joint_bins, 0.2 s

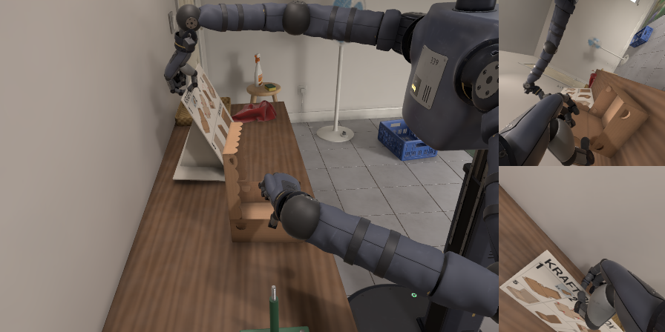R joints 97 24 -94 42 83 -79 8, 710 -288 264, -32 -22 -92, 93 9 -35, 0, tips 18 37 106, 19 51 108, 7 44 67, -10 40 60, -21 40 54. L joints 17 49 -23 107 110 -58 -90, 472 147 142, 38 -49 -78, 19 87 -45, 29, tips 16 -17 107, 16 -78 107, 6 -43 75, -10 -40 66, -21 -39 60. Torso joints 740. Base. Camera 498 826 636, 3 -87 -50, -100 -1 -5

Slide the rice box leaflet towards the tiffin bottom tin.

131 148 129 168 128 127 135 0 128 128 128 128 128 128 128 128 127 128 128 128 128 129 127 128 128 128 128 128 128 128 76 128 128 128 128 128 128 128 128 128 128 128 128 128 128 128 128 128 128 128
